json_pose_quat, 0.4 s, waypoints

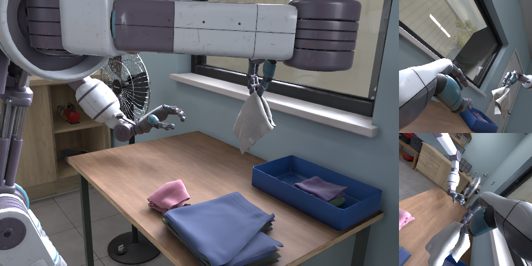R 651 -130 376, 3 25 -97, -11 96 24, 0, tips 20 48 155, 31 68 156, 5 65 156. L 589 255 185, 19 -98 -4, -83 -14 -54, 37, tips 21 -29 153, 30 -87 155, 6 -87 154. Base. Camera -205 -988 619, 56 77 -31, 81 -59 2
{"right": {"position": [0.651, -0.130, 0.376], "rotation": [0.020, -0.052, 0.991, 0.123], "gripper": 0.000, "thumb": [0.020, 0.048, 0.155], "index": [0.031, 0.068, 0.156], "middle": [0.005, 0.065, 0.156]}, "left": {"position": [0.589, 0.255, 0.185], "rotation": [0.270, 0.403, -0.596, 0.640], "gripper": 0.037, "thumb": [0.021, -0.029, 0.153], "index": [0.030, -0.087, 0.155], "middle": [0.006, -0.087, 0.154]}, "base": [0.000, 0.000, 0.000]}

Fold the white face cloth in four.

{"right": {"position": [0.655, -0.084, 0.417], "rotation": [0.025, 0.025, 0.987, 0.158], "thumb": [0.022, 0.060, 0.151], "index": [0.030, 0.061, 0.153], "middle": [0.006, 0.060, 0.154]}, "left": {"position": [0.585, 0.239, 0.204], "rotation": [0.344, 0.429, -0.486, 0.679], "thumb": [0.022, -0.029, 0.153]}}
